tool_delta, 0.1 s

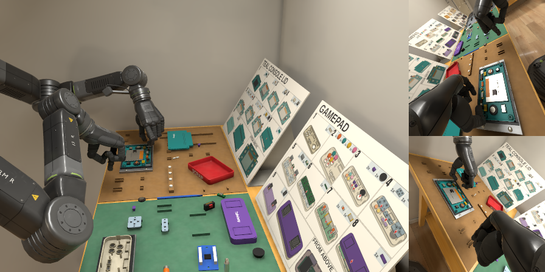R -257 473 866, 0 100 0, 83 0 56, 0, tips 21 44 80, 17 47 124, 6 43 74, -10 40 66, -22 38 60. L -190 506 1084, 0 100 0, -52 0 85, 14, tips 17 -27 106, 17 -68 107, 7 -43 74, -10 -40 66, -22 -39 59. Base. Camera 538, 0 41 91, 100 1 0

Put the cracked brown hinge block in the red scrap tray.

R500500500t501501500i500500500m500500500r500500500l500500500 L494500501500499517499t500500501i500500500m500500500r500500500l500500500 B500500500
